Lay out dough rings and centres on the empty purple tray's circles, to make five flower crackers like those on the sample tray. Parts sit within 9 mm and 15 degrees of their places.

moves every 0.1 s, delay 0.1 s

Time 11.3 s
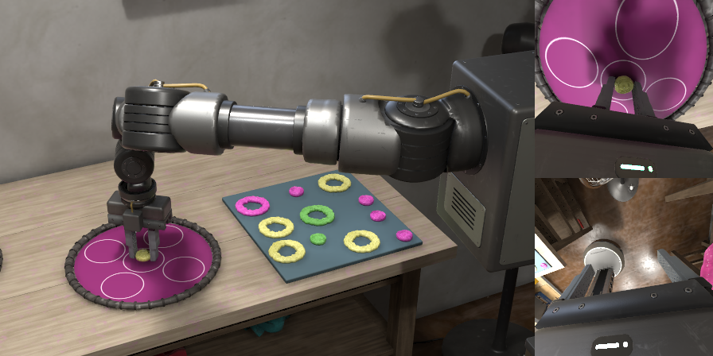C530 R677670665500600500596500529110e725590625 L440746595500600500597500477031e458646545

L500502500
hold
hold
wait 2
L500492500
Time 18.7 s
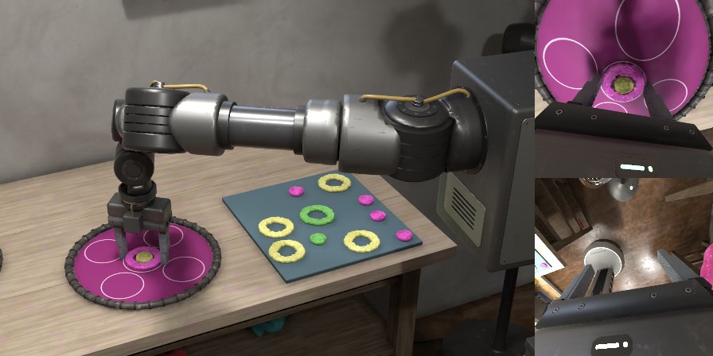C530 R677670665500600500596500529110e725590625 L440747595500600500597500477078e458647545

hold
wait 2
L500493500
L502486501
L510480508500499500500
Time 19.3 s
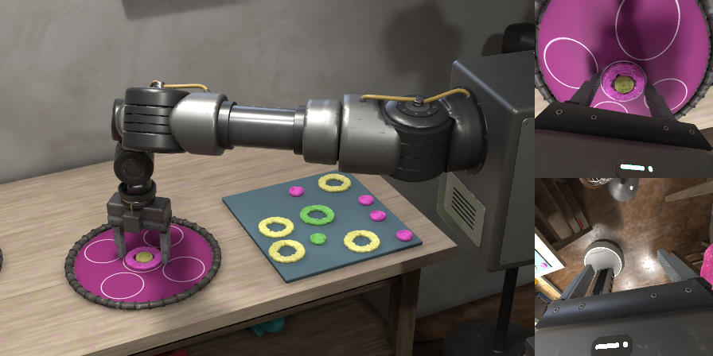C530 R677670665500600500596500529110e725590625 L439746595500600500597500477078e458647545

L521482516500497500464
L534486526500496500500
L542491533500495500500
L547496537500495500500
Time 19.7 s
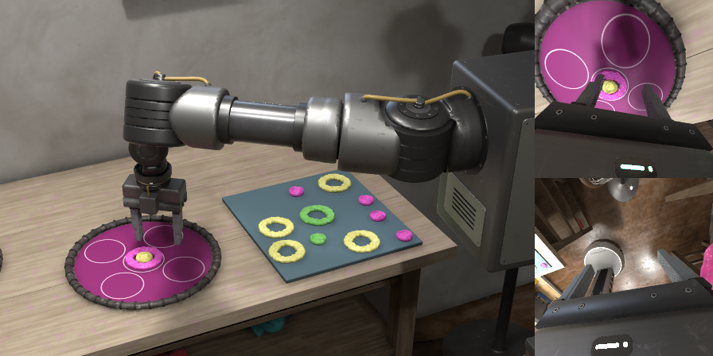C530 R677670665500600500596500529110e725590625 L449739602500600501598500481059e458644546

L549498538499494500500e509496537
L549500538500494500500
L549500537500494500500
L548500537500494499500
